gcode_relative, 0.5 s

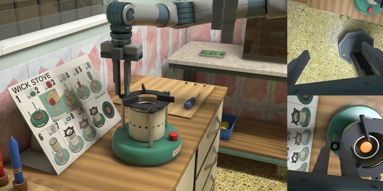R 695 -20 1051, 0 0 -100, -96 28 0, 21. L 435 274 1318, 0 0 -100, 0 -100 0, 128. Base. Camera 563 993 1455, 6 -92 -38, -100 -6 0

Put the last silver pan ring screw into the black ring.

T1 G91 G1 X-9.7 Y-16.5 Z73.2 A-0.1 B0.1 C3.7 S29.5
T2 G91 G1 X0.3 Y0.0 Z-0.1
